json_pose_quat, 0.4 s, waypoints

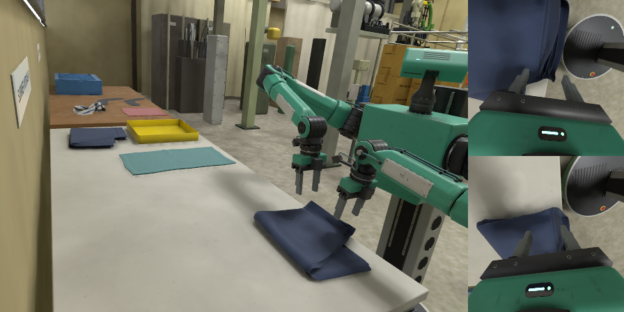R 461 -65 94, 0 12 -99, -100 -1 0, 60. L 421 77 71, 3 -13 -99, -100 0 -3, 70. Base. Camera 1168 635 513, -48 -82 -32, -87 48 9
{"right": {"position": [0.461, -0.065, 0.094], "rotation": [0.041, -0.708, 0.704, 0.043], "gripper": 0.060}, "left": {"position": [0.421, 0.077, 0.071], "rotation": [0.037, 0.703, -0.708, 0.057], "gripper": 0.070}, "base": [0.000, 0.000, 0.000]}

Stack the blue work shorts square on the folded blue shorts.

{"right": {"position": [0.527, -0.059, 0.106], "rotation": [0.068, -0.708, 0.702, 0.034]}, "left": {"position": [0.425, 0.075, 0.087], "rotation": [0.041, 0.704, -0.708, 0.037], "gripper": 0.076}}
